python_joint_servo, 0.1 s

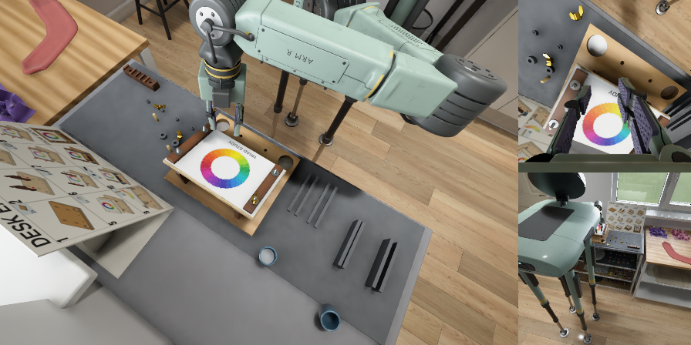R joints -58 103 71 132 74 94 71, 581 -58 904, 12 2 -99, -54 84 -5, 42. Torso joints 593. Base. Camera 807 169 1375, -34 -18 -92, -57 82 5
arm.servo_j([-1.015, 1.798, 1.239, 2.297, 1.296, 1.646, 1.234])
arm.gripper.move(0.042)
torso.move(0.593)
base.move(0.000, 0.000, 0.000)

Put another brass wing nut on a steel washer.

arm.servo_j([-0.868, 1.843, 1.296, 2.320, 1.237, 1.579, 0.873])
